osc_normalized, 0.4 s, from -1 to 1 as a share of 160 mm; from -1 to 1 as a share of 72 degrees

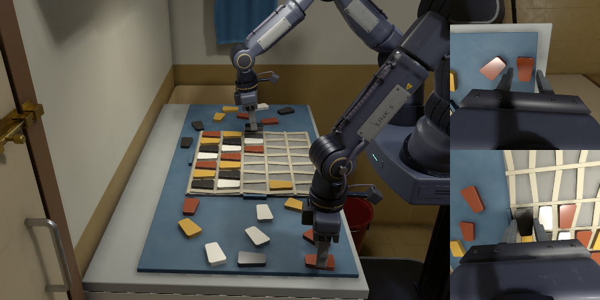R 515 -145 70, -17 -3 -98, -1 100 -3, 35. L 380 428 45, 0 0 -100, 10 100 0, 48. Base. Camera 533 1101 650, 5 -88 -48, -100 -5 -2

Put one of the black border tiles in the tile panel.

[0.001, -0.004, -0.068, 0.000, 0.000, -0.004, 0.55, -0.001, -0.005, -0.027, -0.001, 0.001, 0.014, 0.13, 0.000, 0.000, 0.000]
